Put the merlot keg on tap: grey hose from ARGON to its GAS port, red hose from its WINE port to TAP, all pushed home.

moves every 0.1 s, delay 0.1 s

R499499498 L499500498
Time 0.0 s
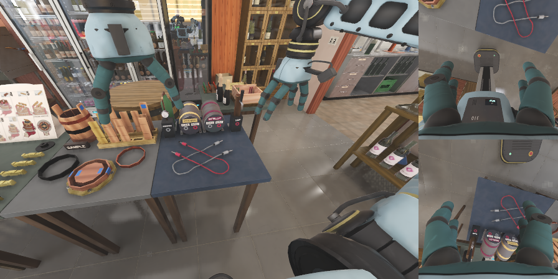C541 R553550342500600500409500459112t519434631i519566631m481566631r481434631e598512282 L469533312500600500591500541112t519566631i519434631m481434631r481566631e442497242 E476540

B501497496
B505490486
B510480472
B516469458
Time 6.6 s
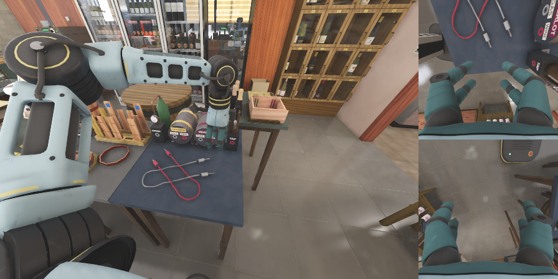C541 R624550258500600500411500546112t519434631i519566631m481566631r481434631e604512185 L507581342500600500523500597046t519531631i519469631m481469631r481531631e437518314 E527540

L474534522500469500500e483526510
L474538523500470500500e484529510
L473542524500471500500e484531509
L471547526501477500500e485530507
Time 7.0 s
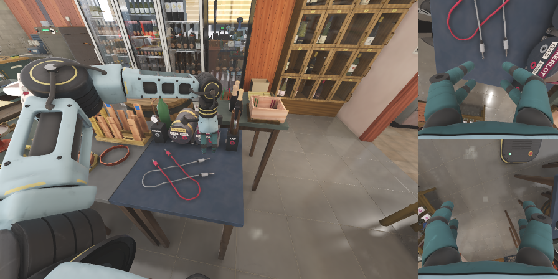C541 R624551258500600500411500546112t519434631i519566631m481566631r481434631e604512185 L499594350500600500486501599046t519531631i519469631m481469631r481531631e430527318 E527540

L470550526501484500500e486534507
L472548524
L476541520
L482529515
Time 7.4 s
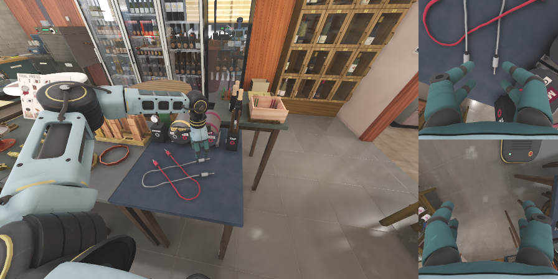C541 R624550258500600500411500546112t519434631i519566631m481566631r481434631e604512185 L490610359500600500468500595046t519531631i519469631m481469631r481531631e425538320 E527540

L489518509
L494508504
hold
hold
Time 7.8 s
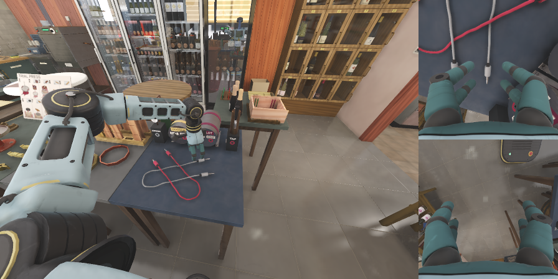C541 R623550258500600500411500546112t519434631i519566631m481566631r481434631e604512185 L486616362500600500468500595046t519531631i519469631m481469631r481531631e424542320 E527540

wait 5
L499499498
hold
hold
hold
L500508499500501500500t500495500i500505500m500505500r500495500
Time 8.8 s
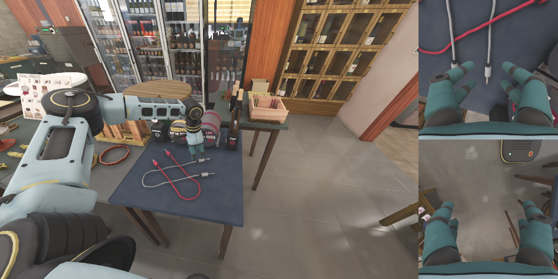C541 R624550258500600500411500546112t519434631i519566631m481566631r481434631e604512185 L486616362500600500469500595046t519531631i519469631m481469631r481531631e424542320 E527540

L500516499500502500500
L500524499500503500500t500495500i500505500m500505500r500495500
L499527499500503500500t500495500i500505500m500505500r500495500
L499526499t500495500i500505500m500505500r500495500
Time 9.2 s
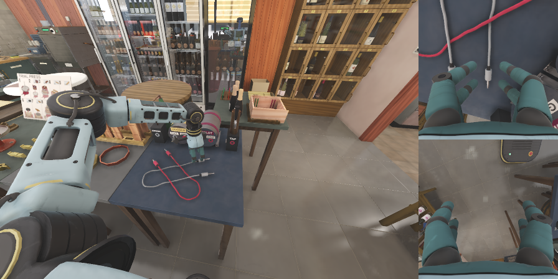C541 R624550258500600500411500546112t519434631i519566631m481566631r481434631e604512185 L486622362500600500471500596036t519526631i519474631m481474631r481527631e425544321 E527540

L499522499500501500500t500495500i500505500m500505500r500495500e502514503
L500516499t500495500i500505500m500505500r500495500
L500511499t500495500i500505500m500505500r500495500
L500506499t500495500i500505500m500505500r500495500
